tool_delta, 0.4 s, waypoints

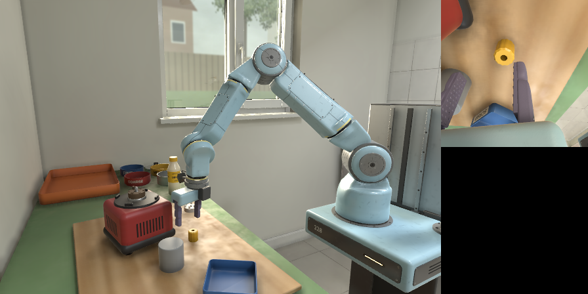R -75 338 745, -5 100 5, 67 0 75, 60. Base. Camera 1277, 0 18 98, 100 1 0

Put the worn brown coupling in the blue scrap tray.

R548476406504535487499 B500500500
